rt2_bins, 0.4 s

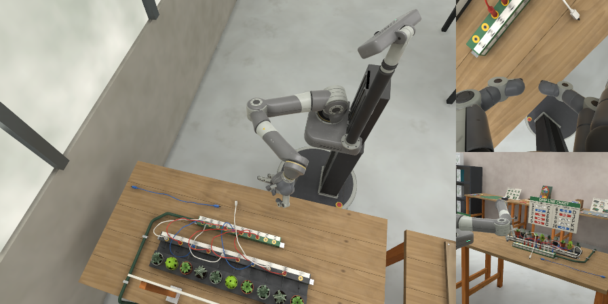R 238 509 171, 22 23 -95, 64 -76 -3, 19, tips 0 -23 158, 30 122 160, 0 20 160, -30 120 161. Base. Camera 185 1044 1547, 22 -45 -86, -95 -29 -9

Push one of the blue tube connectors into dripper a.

0 213 128 115 116 148 101 221 128 128 128 128 128 128 128 128 128 128 126 130 128 128 128
